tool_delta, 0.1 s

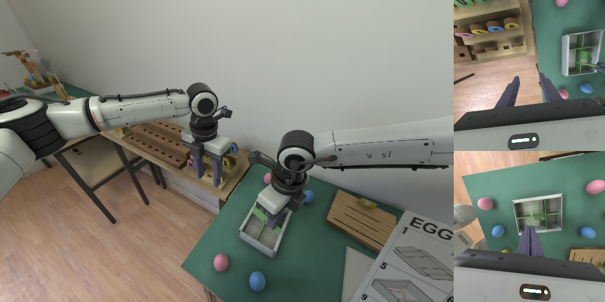R 127 462 238, 0 100 -1, 75 0 66, 2. L -57 419 363, -1 100 0, 85 0 -53, 54. Base. Camera 567, 0 65 76, 100 0 0

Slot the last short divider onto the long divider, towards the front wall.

R501501519499500501498 L500500500500500500500 B500500500
